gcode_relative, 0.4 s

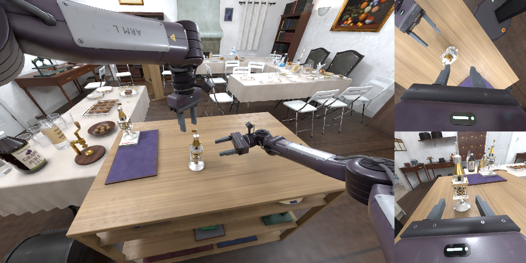R 602 -90 115, -16 97 -18, 99 16 0, 74. L 538 46 287, -5 -7 -100, -79 61 -1, 48. Base. Camera 143 2 556, 80 2 -61, 3 -100 0

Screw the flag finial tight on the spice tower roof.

T1 G91 G1 X0.5 Y-0.7 Z-0.3
T2 G91 G1 X0.2 Y-0.6 Z0.0
